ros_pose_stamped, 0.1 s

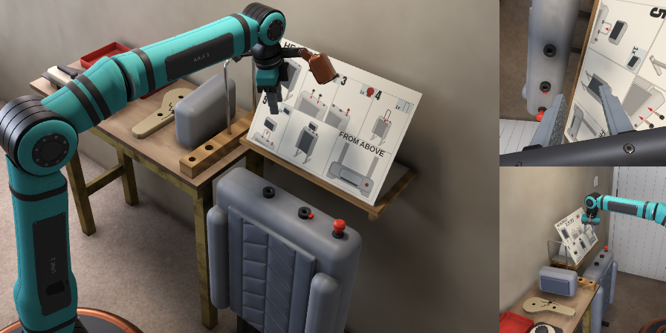R 732 74 1056, 18 -6 -98, 71 70 9, 40. Camera 27 -893 1864, 42 64 -65, 84 -54 1
pose: {position: {x: 0.7320, y: 0.0742, z: 1.0559}, orientation: {x: 0.387, y: 0.917, z: 0.007, w: 0.094}}
gripper: {position: 0.0398}

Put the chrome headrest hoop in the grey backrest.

pose: {position: {x: 0.7263, y: 0.1311, z: 1.0855}, orientation: {x: 0.258, y: 0.958, z: 0.021, w: 0.123}}
